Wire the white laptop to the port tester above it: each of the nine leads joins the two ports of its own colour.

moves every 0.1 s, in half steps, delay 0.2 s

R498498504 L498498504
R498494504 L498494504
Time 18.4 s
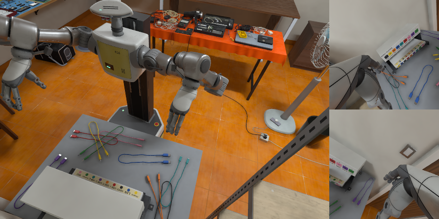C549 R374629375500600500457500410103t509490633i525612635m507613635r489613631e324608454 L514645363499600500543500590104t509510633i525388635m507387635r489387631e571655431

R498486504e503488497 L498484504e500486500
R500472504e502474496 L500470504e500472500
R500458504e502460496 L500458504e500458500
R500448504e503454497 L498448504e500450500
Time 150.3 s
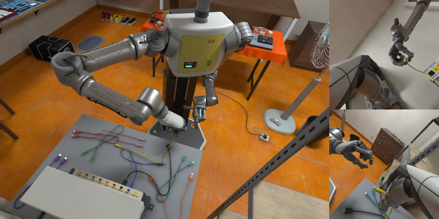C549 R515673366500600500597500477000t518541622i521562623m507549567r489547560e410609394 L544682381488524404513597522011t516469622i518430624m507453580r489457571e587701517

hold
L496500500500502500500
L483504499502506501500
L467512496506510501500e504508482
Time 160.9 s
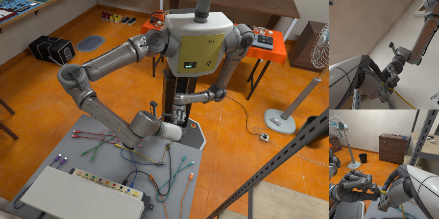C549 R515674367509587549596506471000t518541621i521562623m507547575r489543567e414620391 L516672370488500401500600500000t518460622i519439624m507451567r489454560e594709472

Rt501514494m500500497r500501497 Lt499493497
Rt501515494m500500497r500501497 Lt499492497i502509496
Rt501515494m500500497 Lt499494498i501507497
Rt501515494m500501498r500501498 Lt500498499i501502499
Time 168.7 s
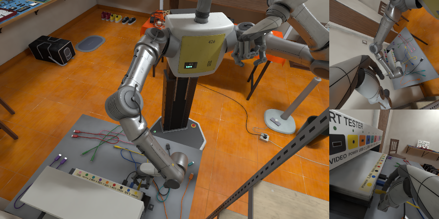C549 R477716321471590468410486541000t518541622i520561623m507548568r489547560e467615357 L571587378510586451599492507017t516472622i517426624m507453580r489457571e659593397

R500498500497500501500t503529486
R499498497495500502500t503529486
R498500495493500501500t503529485
R499500493493500501500t503529485
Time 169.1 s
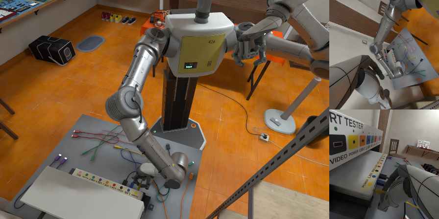C549 R477716320471590467410486541000t518542621i519561623m507548568r489547560e467615357 L571587378510586451599492507017t516472622i517426624m507453580r489457571e659593397

R497500492492500503500t503529485
R494500489492500503500t502528486
R493500486495500502500t502528486
R493500481495500502500t502528486
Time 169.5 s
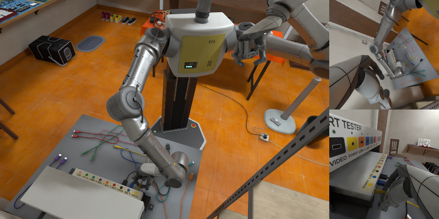C549 R477716320469588463410486542000t518542621i519561623m507548568r489547560e468615356 L571587378510586451599492507017t516472622i517426624m507453580r489457571e659593397

R494500484t502528486
Rt503529485i506473481
R494498489500500500500t503529485
R496498494505500498500t503529485
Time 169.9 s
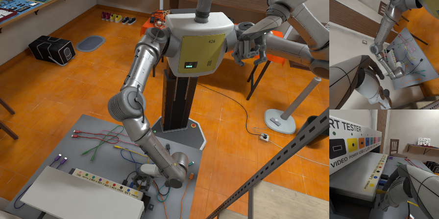C549 R477716319468586461411487543000t518542621i519561623m507548568r489547560e469616356 L571587379510586451599492507017t516472622i517426624m507453580r489457571e659593397

R497496497t503529485
R497498497503500497500t503529485
Rt503529485
Rt503529485
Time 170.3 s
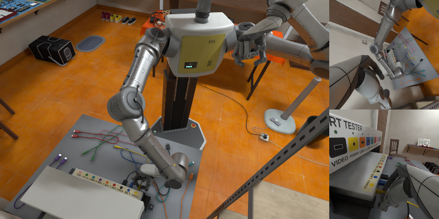C549 R477716319469587463410486542000t518542621i519561623m507548568r489547560e468616356 L571587378510586451599492507017t516472622i517426624m507453580r489457571e659593397

Rt503529485
Rt502515494i503485492
Rt500501500i500499500
Rt500499500i499500500
R498498495i499500500
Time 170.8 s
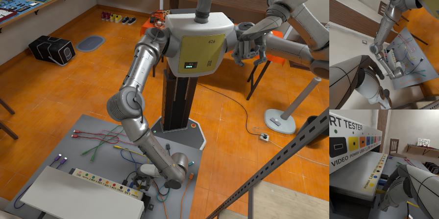C549 R477716319469588463410487542000t518542621i520562623m507548568r489547560e468616356 L571587378510586451599492507017t516472622i517426624m507453580r489457571e659593397

Rt500500499i500500499
Rt500499499i500500499
Rt499495500i499504499m500500501
Rt499494501i499505500m500499506r500498505
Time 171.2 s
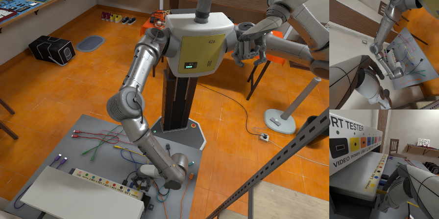C549 R477716318469588463410486542000t518540621i519564624m507548568r489547560e468616356 L571587378510586451599492507017t516472622i517426624m507453580r489457571e659593397

Ri499505500
Ri499505501m499500507r500499506
R498488504m499500506r500499506
R498470504500500500500m500500505
